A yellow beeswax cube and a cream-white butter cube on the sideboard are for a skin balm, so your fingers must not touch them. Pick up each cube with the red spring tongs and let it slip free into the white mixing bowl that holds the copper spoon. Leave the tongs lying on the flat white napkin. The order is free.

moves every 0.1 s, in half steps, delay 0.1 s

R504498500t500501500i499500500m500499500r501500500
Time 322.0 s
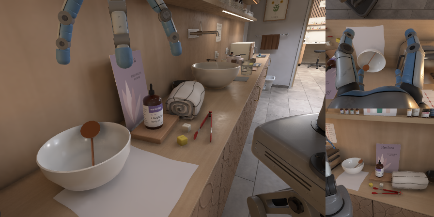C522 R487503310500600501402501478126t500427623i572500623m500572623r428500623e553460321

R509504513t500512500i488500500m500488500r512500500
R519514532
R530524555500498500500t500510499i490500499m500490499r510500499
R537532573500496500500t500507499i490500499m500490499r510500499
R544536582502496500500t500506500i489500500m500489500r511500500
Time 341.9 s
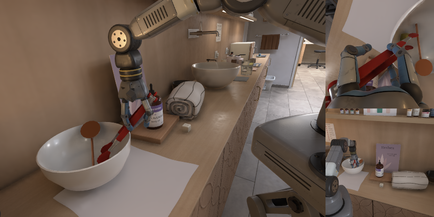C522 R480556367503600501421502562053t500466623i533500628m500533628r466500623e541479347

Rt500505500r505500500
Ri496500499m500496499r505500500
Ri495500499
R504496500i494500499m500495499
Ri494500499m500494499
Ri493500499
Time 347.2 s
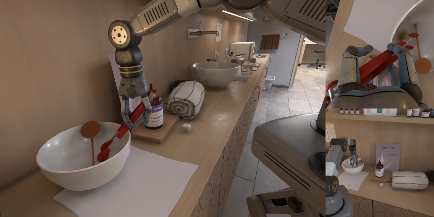C522 R480552367503600501421502562046t500471623i531500628m500531628r471500623e541478346

R535414507500504500500
R548414515500506502500
R561424524500510502500
R576444533498516502500
R584462540498520502500
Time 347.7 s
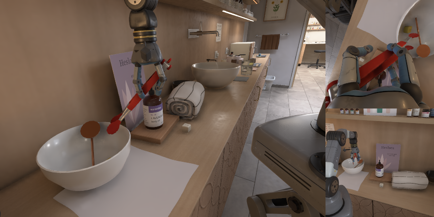C522 R492532371502600500426501567046t500471623i531500628m500531628r471500623e552463346

R589484545500522502500
R589502549500524504500
R585516552500524504500
R582524554502524502500
R578532557502524502500
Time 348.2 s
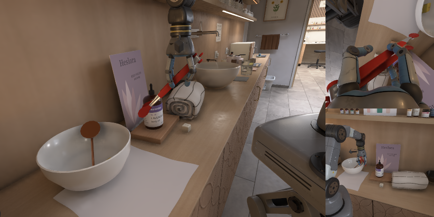C522 R515532385499600500442499581046t500471623i531500628m500531628r471500623e569452348

R574536559502524504500
R570540559502526504500
R566544558502526504500
R562544554502522504500
R555542551502520502500
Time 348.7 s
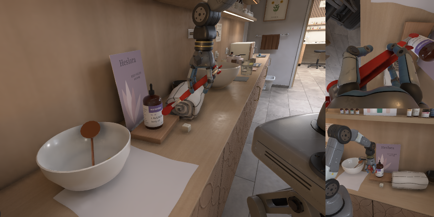C522 R534544401495600502462497593046t500471623i531500628m500531628r471500623e575451355

R545536544502518502500
R536530535502514502500
R529522525502512502500
R522516518502508502500
R513506509
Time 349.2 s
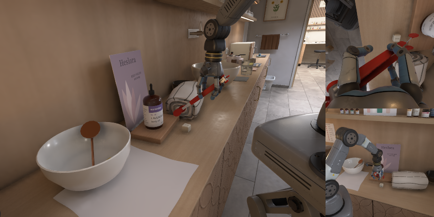C522 R544553411494600503476496597046t500471623i531500628m500531628r471500623e577455363

hold
hold
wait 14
Ri494500499
hold
hold
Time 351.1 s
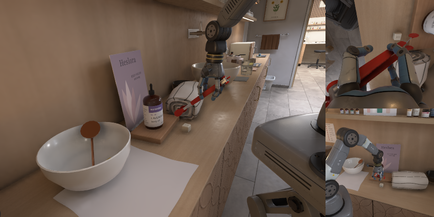C522 R545554412494600504476495597046t500471623i531500628m500531628r471500623e577455364

hold
hold
hold
Ri495500499
hold
hold
hold
Ri496500499
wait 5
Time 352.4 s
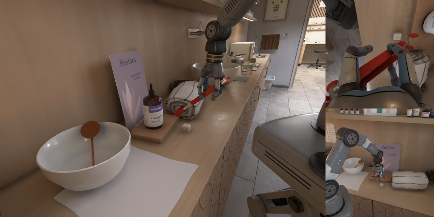C522 R545554412494600504476495597046t500471623i531500628m500530628r471500623e577455364

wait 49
R511504493
R523514488
R532522483
R536526480m500495498
R527536485
R515542490
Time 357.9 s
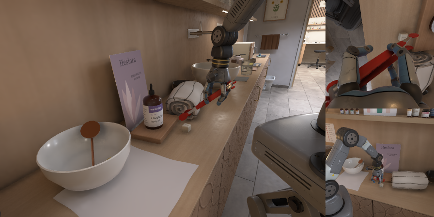C522 R550559409494600504476495597045t500471623i531500628m500530628r471500623e579455364

R508538495m500496499
R504532500
R502524500m500496500
R502516498
Rm500496500
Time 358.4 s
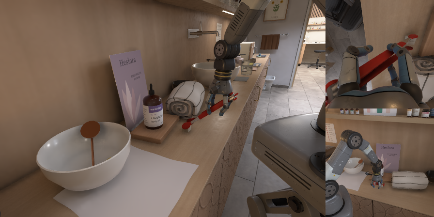C522 R552569408494600503476495597045t500471623i531500628m500530627r471500623e577459368

hold
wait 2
Rm500497499
hold
Ri498500498m500499499
Ri483500496m500484496
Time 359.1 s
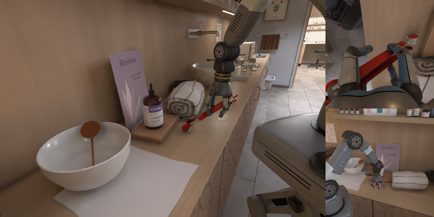C522 R552570408494600503476495597045t500471623i531500628m500530628r471500623e576459369

Rm500487499
hold
Ri489501497m501493499
Ri489501497m501492498
Ri490501497m501491498
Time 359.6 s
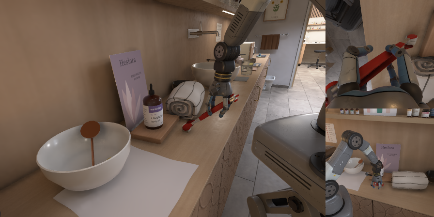C522 R552570408494600504476495597042t500471623i526500627m500527629r471500623e577459369

Ri490501497m501491498
hold
hold
Ri493500497m500497498
Ri486500497m500483495
hold
Rm500484496
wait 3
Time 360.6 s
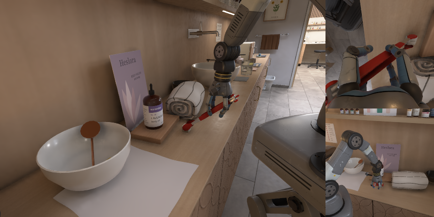C522 R552570408494600504476495597041t500471623i527500628m500526628r471500623e576459369

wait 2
R502480498
R502456496
R497430488500498500500
R488412477500496500500
R476408460500492500500
R465412447500490502500
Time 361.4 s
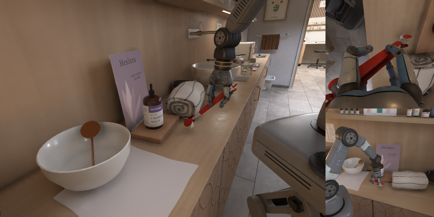C522 R550557406494600504475495597040t500471623i527500628m500525628r471500623e580453361

R458418438500486502500
R453424432500484502500
R445432429500484502500
R437440430500486502500
R427450431500484502500
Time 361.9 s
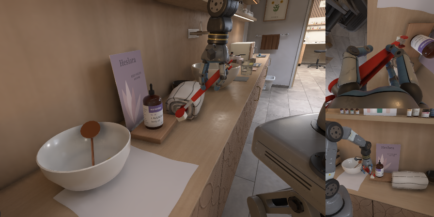C522 R538536390493600504463494593039t500471623i527500628m500524628r471500623e584445345

R419462434498484502500
R413474436498484502500
R408484439498484502500
R406492443500486504500
R406498445500486504500
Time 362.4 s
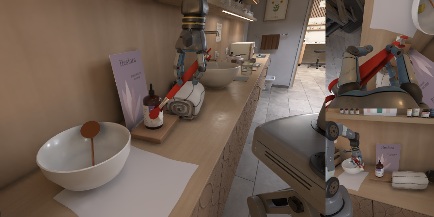C522 R515527372493600503450494586039t500471623i527500628m500524628r471500623e577446340

R404502445498486502500
R402506447498486502500
R407510453500486504500
R413510456500488504500
R424510463500490504500
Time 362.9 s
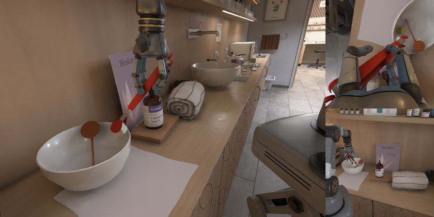C522 R489529358491600502439494579039t500471623i527500628m500524628r471500623e559456339

R437510470500492504500
R454506478500494502500
R470504485500496502500
R485502491
R498498496
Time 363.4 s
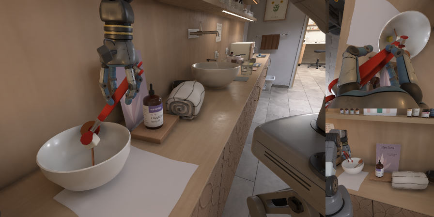C522 R473531351491600501434493575039t500471623i527500628m500524628r471500623e546467338

hold
hold
hold
R496514502498498504500
R488532503498496504500
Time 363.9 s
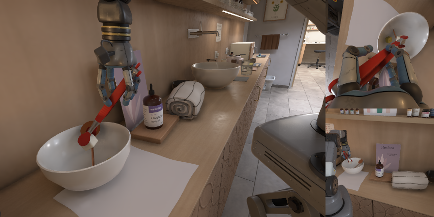C522 R472532350490599501434492575039t500471623i527500628m500524628r471500623e546468338

R482550506501496506500
R477562506501494506500
R477566506501494506500
R477564506501494508500
R482552506499496508500
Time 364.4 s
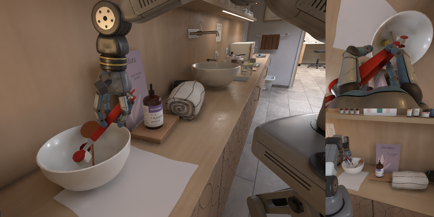C522 R466548352486599500431490571039t500471623i527500628m500524628r471500623e541475339

R486542505499496506500
R490530503
R492520501500498504500
R498510500
hold
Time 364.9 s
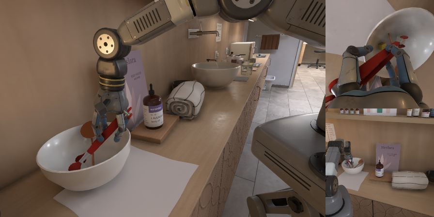C522 R462558353482598499429488569039t500471623i527500628m500524628r471500623e538482341

hold
hold
R502496498
R502496498502500500500i489500497m500490497
Ri496500499m500497499
Rt500499500i501500500m500501500r499500500
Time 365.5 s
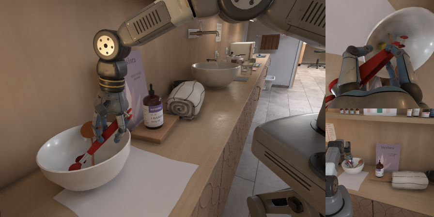C522 R462558353482598500429487569039t500471623i527500629m500524628r471500623e537483341

R502494500t500497500i503500499m500503499r497500500
Rt500499500m500502499r499500500
Rt500503500i499500499r504500500
Rt500504500
R504494498i495500499m500496499
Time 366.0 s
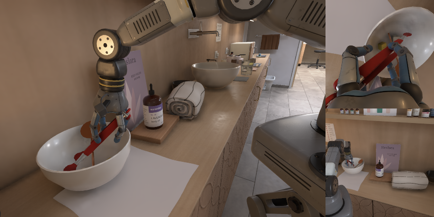C522 R462558353482598500429487569046t500471623i535500628m500531628r472500623e537483340

Ri494500499m500495499
Ri493500499
R502498500i493500499m500494499
Ri492500499m500494499
Rm500493499
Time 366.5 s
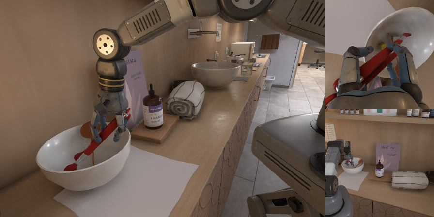C522 R462558353482598500429487569043t500473623i533500628m500530628r474500623e537482340

Ri492500499
hold
Rm500494499
hold
hold
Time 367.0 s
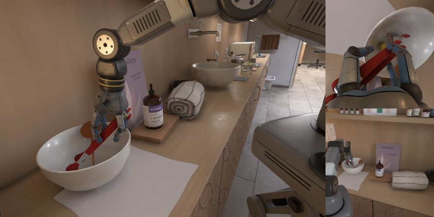C522 R462558353482598500429487569041t500473623i531500628m500528628r474500623e537483340

Ri493500498
hold
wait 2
Rm500495498
Ri495500499
hold
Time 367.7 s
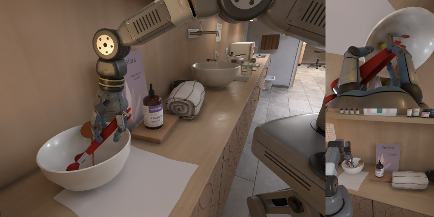C522 R462558353482598500429487569040t500473623i530500628m500527628r474500623e537483340

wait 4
Rm500496499
hold
Ri496500499
hold
hold
hold
Rm500496500
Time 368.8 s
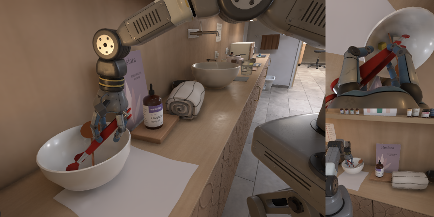C522 R462558353482598500429487569040t500473623i531500628m500527627r474500623e537483340

hold
hold
hold
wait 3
Rm500496498
hold
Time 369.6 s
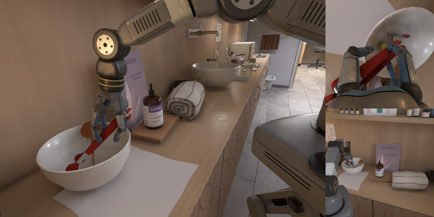C522 R462558353482598500429487569041t500473623i531500628m500528628r474500623e537483340

hold
hold
Ri494500499m500495499
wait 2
R504492500
R508470499
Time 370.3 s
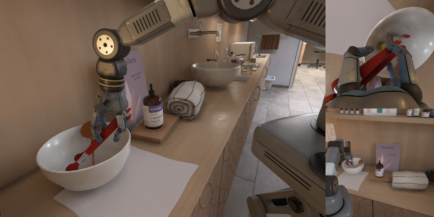C522 R462558353482598500429487569041t500473623i531500628m500528628r474500623e537483340

R516446498
R528422495500496500500
R537406492500490500500
R549408489500480498500
R559422484502470496500
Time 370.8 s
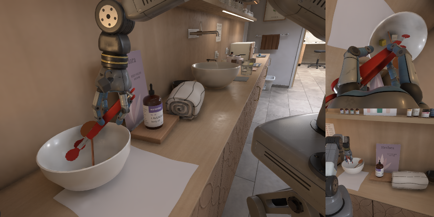C522 R467542353482598499427487567041t500473623i531500628m500528628r474500623e544471340

R562444480502464496500
R562466478502462496500m500494499
R558484478502462496500
R554494479501462494500
R550502477501462494500
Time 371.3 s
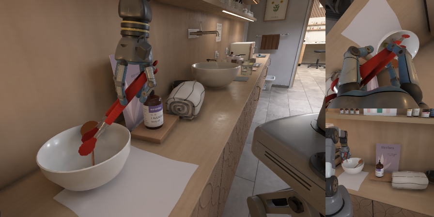C522 R483530348486599496409489540040t500473623i531500628m500527628r474500623e556457337

R546512475502462496500m500495499
R535526472503462494500
R521540472505464493500
R497562472507472491500
R475576472509480491500
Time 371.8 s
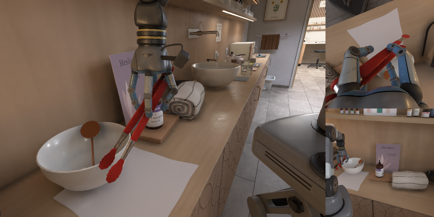C522 R493536341494600495400494505040t500473623i531500628m500527628r474500623e560454334

R462572478507490493500
R464560485504498496500
R481552494502502500500
R496548500m500496499
R507542505
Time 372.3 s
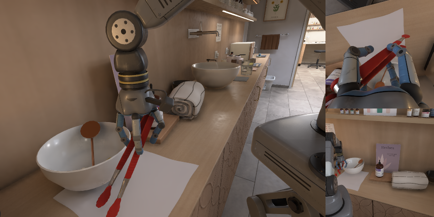C522 R485555336500600500400500496040t500473623i531500628m500527628r474500623e546466332

R513538513500500500500
R522534520
R527530526
R529528527
R527530528
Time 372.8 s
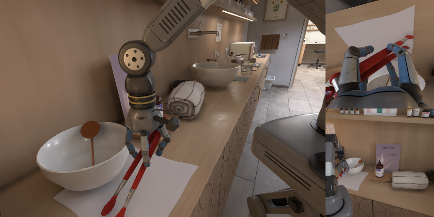C522 R489566340500600500400500496040t500473623i531500628m500527628r474500623e545469334

R527534526i495500500
R524536522
R522538520
R520540518
R520542518i496500499
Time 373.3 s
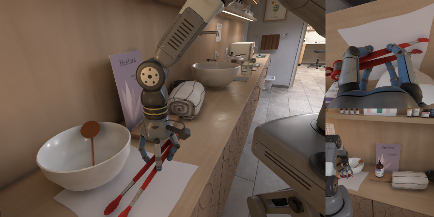C522 R495576347500600500400500497042t500472624i530500628m500528628r474500623e544471338

R517542514t500502499i497500499
R513540511
R511538509t500503499i498500499
R509532507
R507526505i498500499
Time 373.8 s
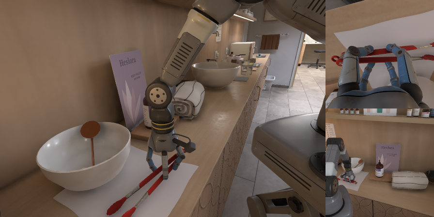C522 R499588351500600500400500497042t500472623i529500628m500528628r474500623e541477341

R506518503i498500499
R504512502
Rm500494498
hold
hold
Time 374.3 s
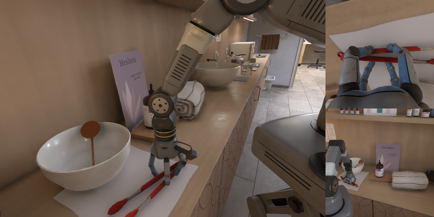C522 R499593352500600500400500497042t500473623i530500628m500529628r474500623e539480343

Rt500503500m500493499
Ri498500500
Rm500492499
Rm500492498
hold
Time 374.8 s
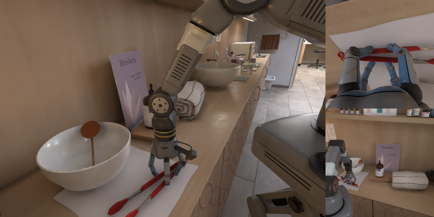C522 R499593352500600500400500497042t500473624i531500628m500529628r474500623e539480342

Rm500492498
Rt500502499m500492498
hold
Rm500491498
Rt500503499
hold
Rt500503499
Rt500503498
hold
hold
Rm500491498
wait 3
Rt500503500m500490497
hold
hold
Ri499500500
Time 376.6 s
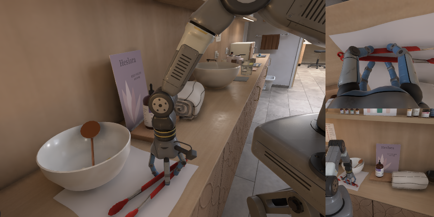C522 R499593352500600500400500497040t500473623i530500628m500527628r474500623e539480343

hold
Rm500492498
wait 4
Rm500493499
hold
Rt500502499
hold
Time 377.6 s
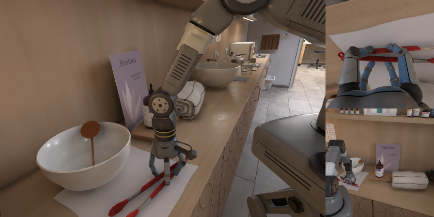C522 R499593352500600500400500497040t500473623i531500628m500527628r474500623e539480342

Ri498500499m500493498
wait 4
Ri498500500
hold
hold
hold
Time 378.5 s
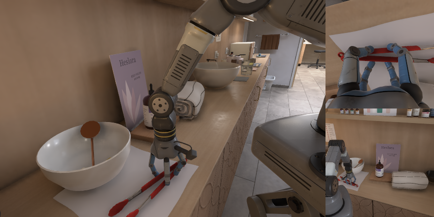C522 R499593352500600500400500497040t500473623i531500628m500527628r474500623e539480342

hold
Rm500494498
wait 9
Ri497500500
hold
hold
hold
hold
hold
Rt500502500m500494499
hold
hold
hold
hold
R502502498i498500499
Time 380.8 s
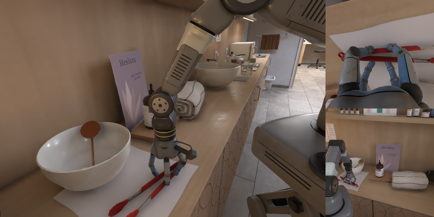C522 R499593352500600500400500497040t500474624i531500628m500528628r474500623e539480342

R500504496
R500502496t500501499
hold
R502498500
Rt500502499
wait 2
Ri497500500
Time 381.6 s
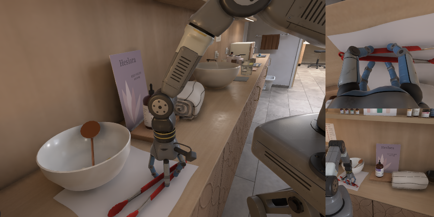C522 R499594352500600500400500497041t500473623i531500628m500528628r474500623e539481342

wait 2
Rt500504500i495500500m500491499r502500500
Rt500492500i511500496m500508496r490500500
R502498498t500477499i524500493m500523493r478500500
Rt500463497i535500491m500535491r470500500
Rt500475499i526500494m500528495
Rt500490500i510500499m500513499
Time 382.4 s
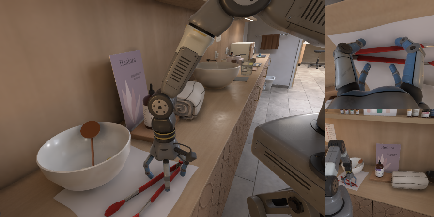C522 R499594351500600500400500496092t500446623i556500622m500551622r452500624e539481342

R502498500t500501501i498500502m500502502
Rm500497502
hold
Rt500501500i498500501
hold
Ri499500500
